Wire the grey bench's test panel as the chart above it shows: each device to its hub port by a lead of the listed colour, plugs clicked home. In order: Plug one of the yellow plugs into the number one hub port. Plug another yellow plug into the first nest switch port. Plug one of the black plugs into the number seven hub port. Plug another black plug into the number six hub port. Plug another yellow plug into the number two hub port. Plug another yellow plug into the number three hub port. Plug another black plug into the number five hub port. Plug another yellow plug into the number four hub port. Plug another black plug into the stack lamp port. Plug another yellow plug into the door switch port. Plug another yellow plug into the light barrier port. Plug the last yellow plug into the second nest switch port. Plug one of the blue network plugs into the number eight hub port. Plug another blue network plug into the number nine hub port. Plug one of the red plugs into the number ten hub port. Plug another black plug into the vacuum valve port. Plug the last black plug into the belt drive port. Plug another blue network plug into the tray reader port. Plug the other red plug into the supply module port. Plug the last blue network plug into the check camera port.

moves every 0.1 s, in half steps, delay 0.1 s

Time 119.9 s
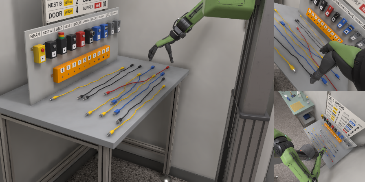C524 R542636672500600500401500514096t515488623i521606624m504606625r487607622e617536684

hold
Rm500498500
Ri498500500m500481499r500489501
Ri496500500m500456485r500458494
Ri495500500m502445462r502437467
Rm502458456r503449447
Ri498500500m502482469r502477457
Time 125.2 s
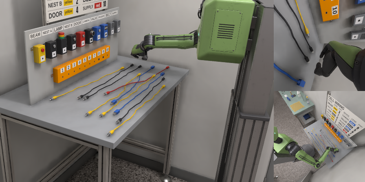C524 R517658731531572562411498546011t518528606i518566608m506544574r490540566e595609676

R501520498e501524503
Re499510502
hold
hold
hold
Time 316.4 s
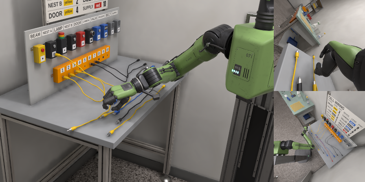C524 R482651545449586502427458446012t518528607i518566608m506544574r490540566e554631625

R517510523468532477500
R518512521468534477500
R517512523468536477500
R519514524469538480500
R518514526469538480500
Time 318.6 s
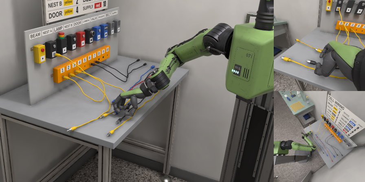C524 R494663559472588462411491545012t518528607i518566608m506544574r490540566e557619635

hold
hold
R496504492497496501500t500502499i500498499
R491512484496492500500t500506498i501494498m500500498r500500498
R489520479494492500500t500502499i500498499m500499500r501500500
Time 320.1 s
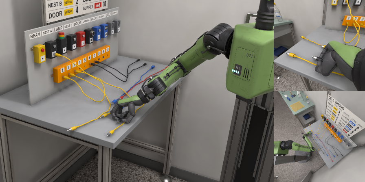C524 R492670553475586455408494539002t518536605i518561608m506543574r490540566e563630630

Rt500507497i502490495m500500498r500500498
Rt501514493i503484490m500500497r500500497
Rt502516492i504482490m500500497
Ri503483490m500500497r500500497
R493504502t501516492m500500497r500500497
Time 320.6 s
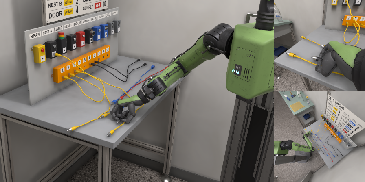C524 R492670553475586455408494539000t519536604i518559607m506543570r490540562e563630630

Rt501517491m500500497
Rm500500497r500500497
R495504502
Ri504483490m500500497r500501497
hold
hold
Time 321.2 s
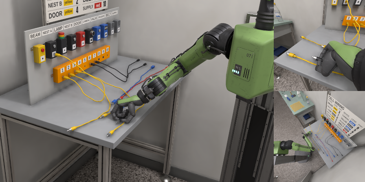C524 R492670553475586455408494539000t519536604i518559607m506543565r490541557e563630630

R495488502502502501500m500501498r500501499
R495472502503502503500
R490450505505502508500t501516492i503484491r500501499
R486432510510504512500t501511495i503488494m500501498r500501499
R474416524518510515500t500507497i501492496
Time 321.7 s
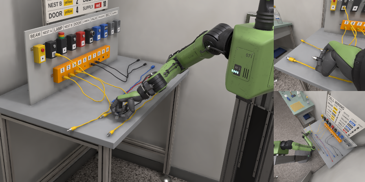C524 R490659555469586461410486541001t518536606i522559608m506545562r490543556e557623632

R462408539525518520500t500508496i500490495m500501499
R453406557528526521500t501511494i499489493
R450410573528534523500t502513493i502487492m500500501
R448418588526542522500t502515492i503486491
R449428596524546522500t502516490i503484490
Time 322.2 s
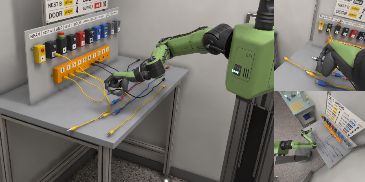C524 R478639571449585489426462555001t517536605i518559608m506545562r490543556e542605634

R449440603520550520500t503518489i504483489
R445448610516554521500
R439460612510554519500
R437470613506554519500
R434478614498552518500
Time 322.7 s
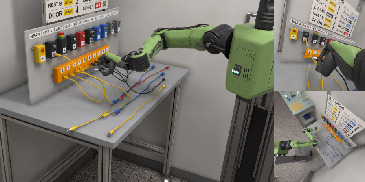C524 R464626599439575525464445575001t518536605i518558607m506545563r490543556e537597633

R431484613489552519500
R434496610479552516500
R443510609474552512500
R462532608475552504500
R483552609479552494500
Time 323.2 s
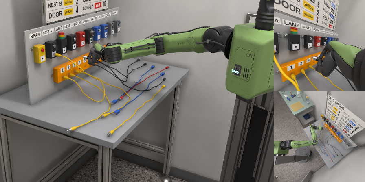C524 R449627628446574540508457590001t518536605i518558607m506545563r490543556e534606627

R505570606484548486500
R519578603488544481500
R523582594490536481500
R518578583489526483500
R506564564489516490500t502517489
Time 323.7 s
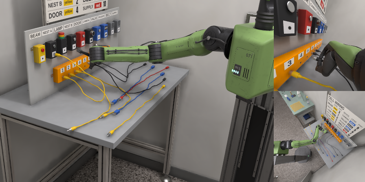C524 R453645653473585545535465587001t518536605i518558607m506545563r490543556e531612620

R496544545489508496500
R484522526489502502500
R481506512490500505500
R486500503
R496500500t500513493i503486492
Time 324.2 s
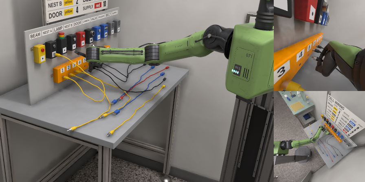C524 R450651660475589538538473588001t518536605i518558607m506545563r490543556e527612617

Rt500509496i502490495m500500499r500501499
Rt500507497i502492496
hold
Rt500508496
hold
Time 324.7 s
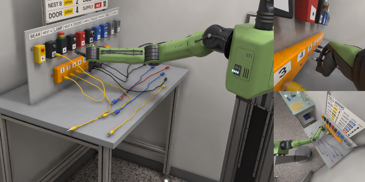C524 R450651660474589538538473588001t517536606i519559608m506545562r490544555e527613617

hold
hold
R500498500499504504500
R500498500497506508500
R497498501497510509500
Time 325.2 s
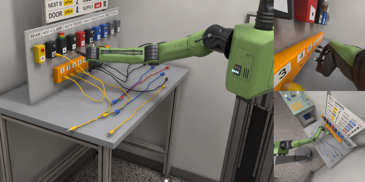C524 R450651660473588538541475587001t516536606i519559608m506545562r490544555e527612616

R497498501494510511500
R494498504494510511500
R492498504495508509500
R492498504495504507500
R492498504496500505500
